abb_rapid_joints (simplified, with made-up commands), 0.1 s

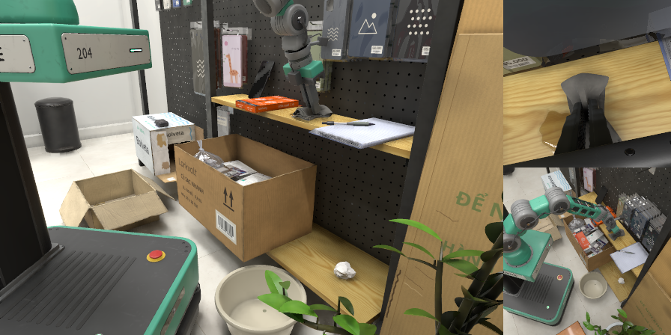R joints -42 52 20 66 -1 17 -2, 549 454 596, 30 30 -91, 71 -71 0, 8. Torso joints 388. Camera 527 -540 785, -15 92 -36, 99 16 0
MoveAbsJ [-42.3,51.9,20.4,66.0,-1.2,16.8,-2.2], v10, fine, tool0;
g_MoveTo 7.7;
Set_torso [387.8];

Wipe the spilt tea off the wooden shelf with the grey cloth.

MoveAbsJ [-44.1,52.7,20.5,65.5,-0.4,16.2,-0.7], v100, fine, tool0;
g_MoveTo 4.0;
